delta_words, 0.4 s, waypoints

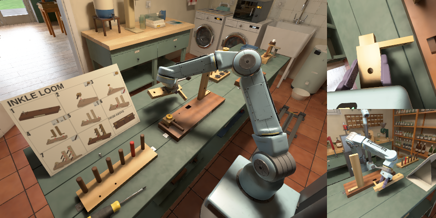R 93 523 776, 32 80 52, 56 28 -78, 49. Camera 601, 3 65 76, 100 -5 0

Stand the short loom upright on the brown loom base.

R right 6 up 32 near 18 tipaway 4 cw 12 tipleft 22 close 10
